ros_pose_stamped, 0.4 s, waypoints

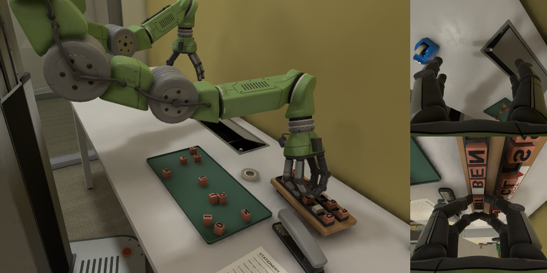R 618 -245 69, 9 -45 -89, 98 20 0, 15, tips 18 -15 146, 18 16 146, -18 5 143, -18 -6 143. L 409 421 162, 0 0 -100, 86 -50 0, 126, tips 18 74 147, 18 -74 147, -18 -74 147, -18 74 147. Base. Camera 233 -716 504, 21 85 -48, 98 -21 6
right_pose: {position: {x: 0.6177, y: -0.2453, z: 0.0685}, orientation: {x: 0.612, y: 0.754, z: -0.151, w: 0.184}}
right_gripper: {position: 0.0148}
right_thumb: {thumb_x: 0.0182, thumb_y: -0.0149, thumb_z: 0.1462}
right_index: {index_x: 0.0184, index_y: 0.0158, index_z: 0.1463}
right_middle: {middle_x: -0.0184, middle_y: 0.0054, middle_z: 0.1428}
right_ring: {ring_x: -0.0184, ring_y: -0.0057, ring_z: 0.1426}
left_pose: {position: {x: 0.4093, y: 0.4215, z: 0.1616}, orientation: {x: -0.867, y: -0.499, z: 0.001, w: 0.000}}
left_gripper: {position: 0.1261}
left_thumb: {thumb_x: 0.0184, thumb_y: 0.0740, thumb_z: 0.1466}
left_index: {index_x: 0.0184, index_y: -0.0741, index_z: 0.1465}
left_middle: {middle_x: -0.0184, middle_y: -0.0741, middle_z: 0.1465}
left_ring: {ring_x: -0.0184, ring_y: 0.0741, ring_z: 0.1465}
base: {forward: 0.0000, left: 0.0000, turn_left: 0.000}

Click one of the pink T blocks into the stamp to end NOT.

right_pose: {position: {x: 0.6181, y: -0.2457, z: 0.0693}, orientation: {x: 0.616, y: 0.751, z: -0.151, w: 0.183}}
right_gripper: {position: 0.0208}
right_thumb: {thumb_x: 0.0182, thumb_y: -0.0182, thumb_z: 0.1463}
right_index: {index_x: 0.0184, index_y: 0.0198, index_z: 0.1466}
right_middle: {middle_x: -0.0184, middle_y: 0.0089, middle_z: 0.1432}
right_ring: {ring_x: -0.0184, ring_y: -0.0092, ring_z: 0.1430}
left_pose: {position: {x: 0.4090, y: 0.4214, z: 0.1617}, orientation: {x: -0.867, y: -0.499, z: 0.001, w: -0.003}}
